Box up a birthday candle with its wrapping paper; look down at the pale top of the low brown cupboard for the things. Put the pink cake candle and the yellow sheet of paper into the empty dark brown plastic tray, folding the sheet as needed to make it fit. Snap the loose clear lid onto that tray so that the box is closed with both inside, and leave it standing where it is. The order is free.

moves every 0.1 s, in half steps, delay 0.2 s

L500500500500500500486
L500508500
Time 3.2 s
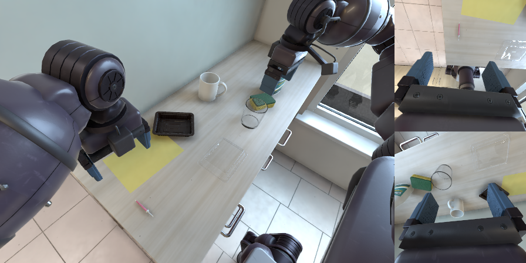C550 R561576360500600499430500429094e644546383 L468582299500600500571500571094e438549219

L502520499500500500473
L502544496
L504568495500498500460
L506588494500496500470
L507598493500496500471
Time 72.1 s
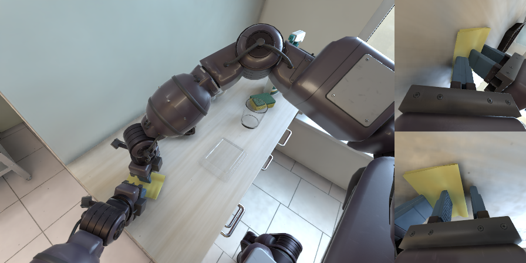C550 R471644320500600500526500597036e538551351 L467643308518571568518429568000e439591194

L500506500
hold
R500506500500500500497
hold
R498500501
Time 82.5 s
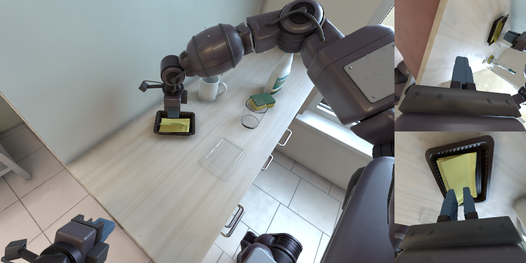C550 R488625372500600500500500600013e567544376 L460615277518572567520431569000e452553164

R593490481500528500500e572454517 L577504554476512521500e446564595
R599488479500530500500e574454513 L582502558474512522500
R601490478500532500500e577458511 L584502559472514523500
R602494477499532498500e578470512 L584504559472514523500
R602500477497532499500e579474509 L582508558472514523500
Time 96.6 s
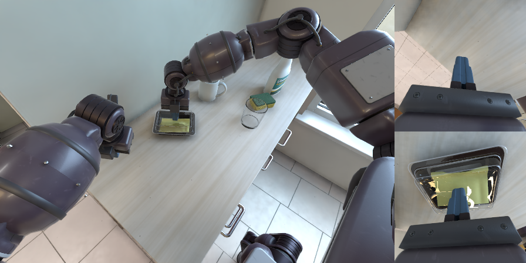C550 R488631374499600500600501501000e569549378 L452614323487597521599514497000e437570230

R503528501
hold
hold
hold
hold
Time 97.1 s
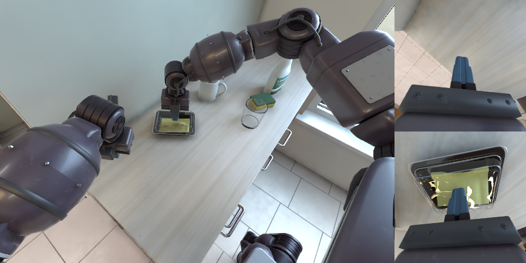C550 R488631374498600500600502501000e569550378 L452614323487597521599514497000e437570230

R503518501
R503506501
R504480499
R509450496502500499540 L499494503500500500540
R521424488501500502540 L500494500500500500540
R536422478500500500540 L502498499500500500540
R552432470499500498540 L502504499500500500540
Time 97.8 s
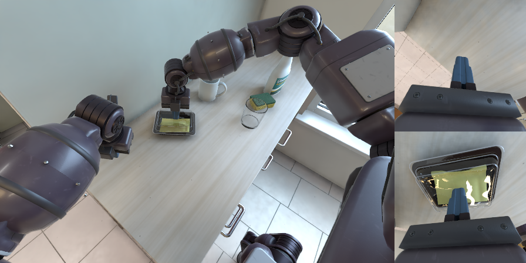C550 R489627374499600500600501501000e570547379 L452614324487597521599513497000e436570230

R559438465499500498540 L499506503500500500540
R565440464500500500540 L500504500500500500540
R560444464500500500540e558454500 L502500499500500500540
R545460474499500498537e542466498 L500502500500500500533
R528476484e528478498 L498504501
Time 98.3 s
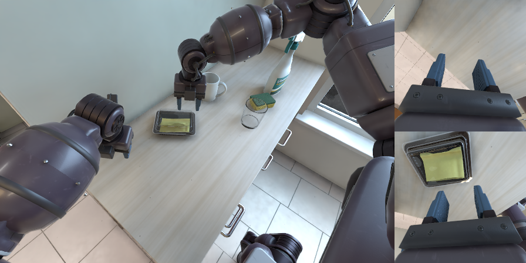C550 R502609367499600501600501501056e584534380 L452613323487597521599514497061e437570230

R512492492
R503496498
hold
hold
hold
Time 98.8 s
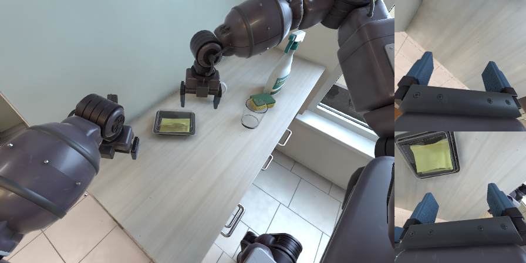C550 R509602363500600500600500501093e591529380 L452614323487597521599514497094e437570230

hold
R498502501 L500504500
R498502501
hold
L498502501
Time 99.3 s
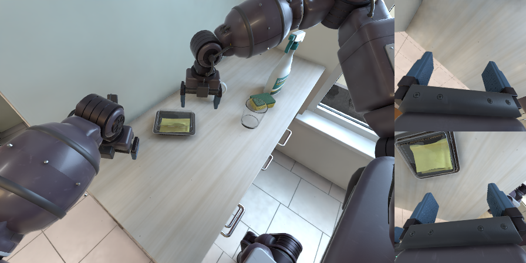C550 R509602363500600500600500501093e591529379 L452614323487597521599514497094e437570230

R500502500
hold
L500502500
hold
hold
hold
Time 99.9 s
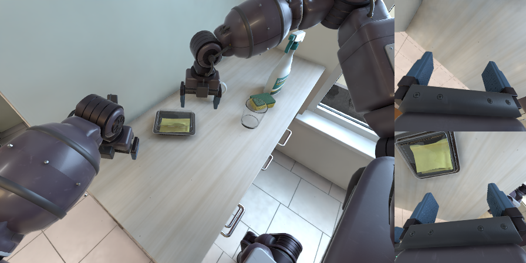C550 R509603363500600500600500501093e590529380 L452614323487597521599514497094e437570230

hold
hold
hold
hold
hold
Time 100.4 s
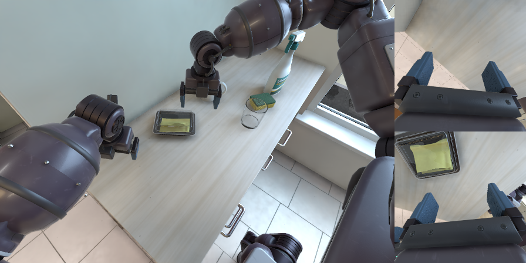C550 R509603363500600500600500501093e590529380 L452614323487597521599514497094e437570230

hold
hold
hold
hold
hold
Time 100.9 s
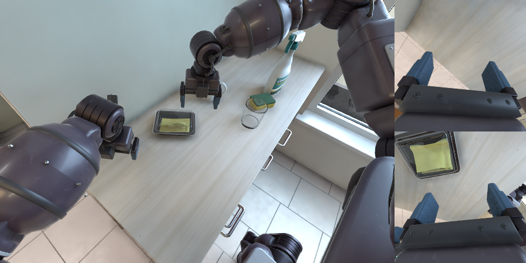C550 R509603363500600500600500501093e590529380 L452614323487597521599514497094e437570230

done
